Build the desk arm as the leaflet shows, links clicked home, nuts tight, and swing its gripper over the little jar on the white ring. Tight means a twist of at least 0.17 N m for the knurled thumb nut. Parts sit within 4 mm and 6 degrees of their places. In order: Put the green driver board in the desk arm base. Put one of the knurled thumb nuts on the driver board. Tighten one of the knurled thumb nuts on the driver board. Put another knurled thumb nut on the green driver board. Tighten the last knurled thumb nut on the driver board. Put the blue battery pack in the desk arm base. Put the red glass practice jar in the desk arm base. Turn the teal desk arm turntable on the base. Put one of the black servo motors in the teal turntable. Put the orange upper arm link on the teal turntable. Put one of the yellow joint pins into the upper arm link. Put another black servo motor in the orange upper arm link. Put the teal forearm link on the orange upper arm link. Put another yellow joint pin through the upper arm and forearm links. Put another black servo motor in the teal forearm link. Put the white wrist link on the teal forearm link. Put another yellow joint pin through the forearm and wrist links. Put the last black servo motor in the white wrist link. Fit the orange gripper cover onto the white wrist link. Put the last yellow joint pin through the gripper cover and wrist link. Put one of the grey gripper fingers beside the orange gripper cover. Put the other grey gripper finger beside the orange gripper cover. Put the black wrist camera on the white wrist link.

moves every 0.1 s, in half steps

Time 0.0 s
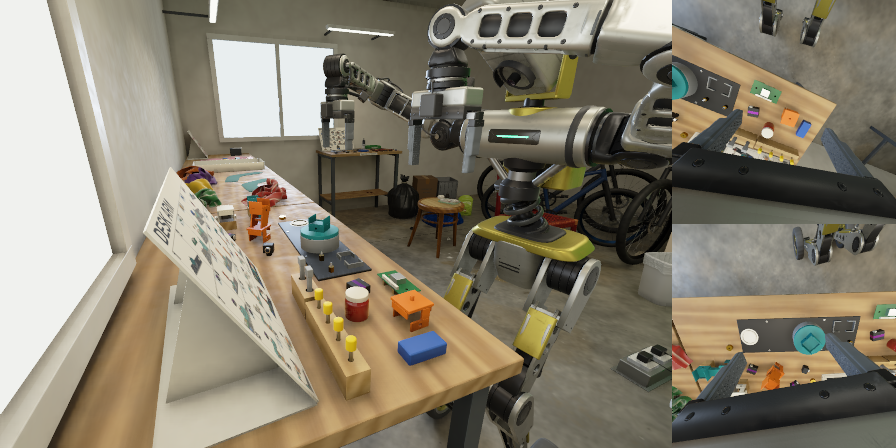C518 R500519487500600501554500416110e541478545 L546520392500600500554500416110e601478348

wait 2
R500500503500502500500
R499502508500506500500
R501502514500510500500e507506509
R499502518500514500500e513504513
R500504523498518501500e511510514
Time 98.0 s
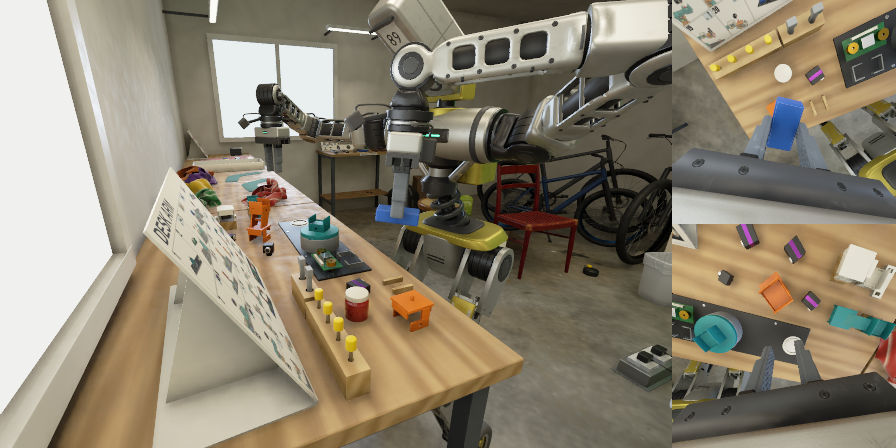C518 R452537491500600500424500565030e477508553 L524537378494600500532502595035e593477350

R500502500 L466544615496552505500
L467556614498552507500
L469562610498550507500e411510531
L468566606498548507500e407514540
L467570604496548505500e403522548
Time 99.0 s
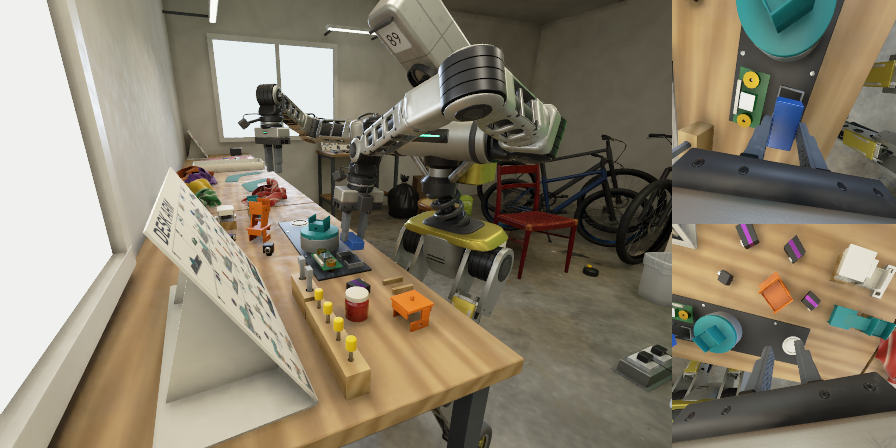C518 R452537491501600500424500565030e477508553 L508572431487599501591512539035e547488372

L498532504
hold
hold
hold
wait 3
L497500500
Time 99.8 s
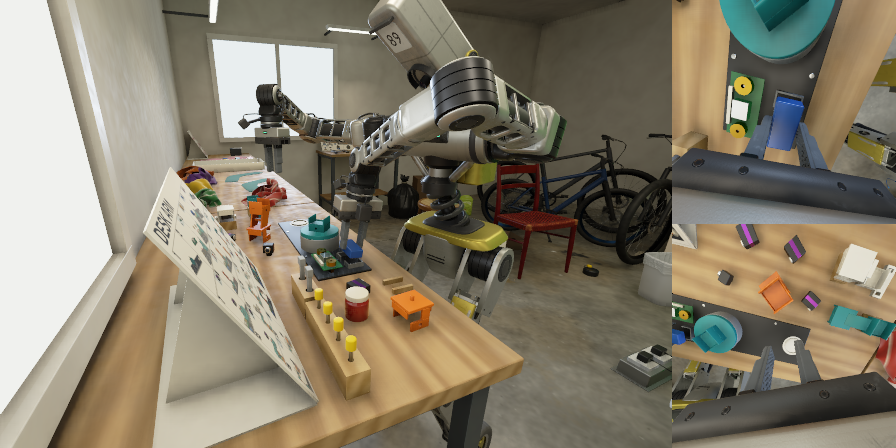C518 R452537491501600500424500565030e477508553 L508576432486599502592512537035e545491373

L494500499
L494502502
L497506502
L500510500
L500512500
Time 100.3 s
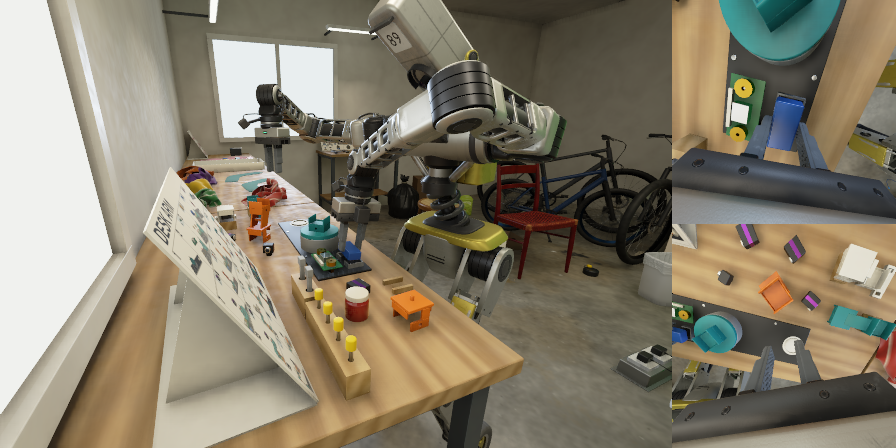C518 R452537491501600500424500565030e477508553 L507578432486599502592512537035e545492373

L502508499
L503504498
L505502496500500497500
L502504499500500490500
L498506501498500484500
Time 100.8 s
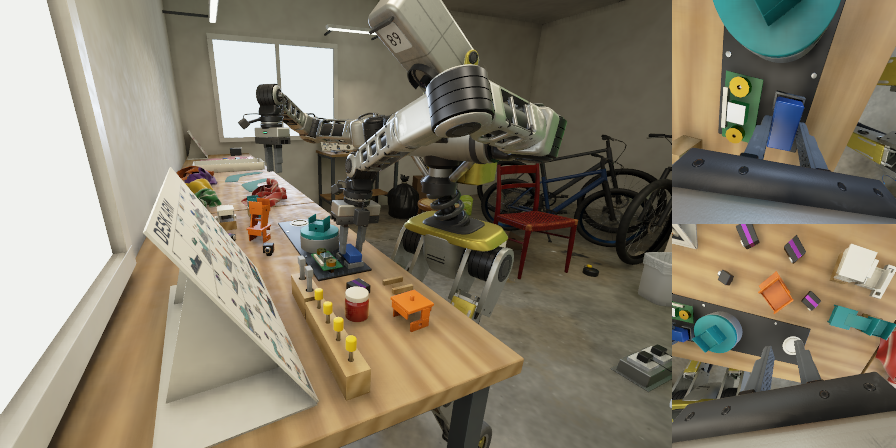C518 R452537491501600500424500565030e477508553 L508579432491600501593508537035e544493373

L498508501497500482500
L498508501499502486500
L497508500499500493500
L497508500499500498500
L498510501
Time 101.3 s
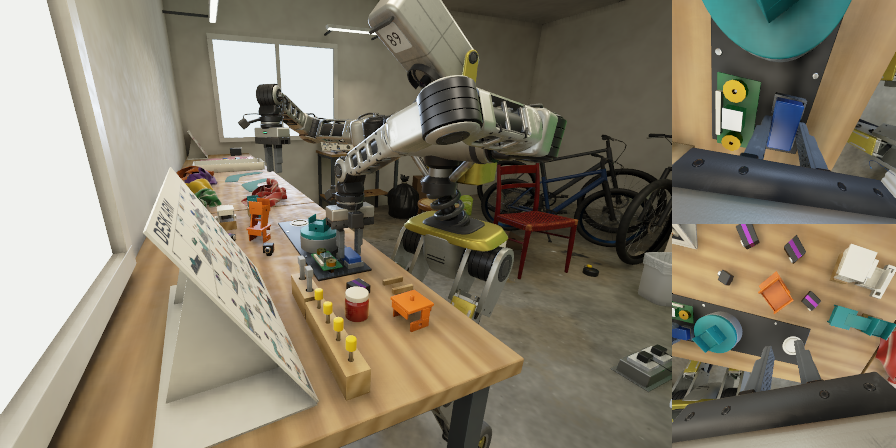C518 R452537491501600500424500565030e477508553 L507581432500600500593500536035e542496376

L498508501
L499504498
hold
hold
L500500500
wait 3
L500500500500500500514
L500500500500500500512
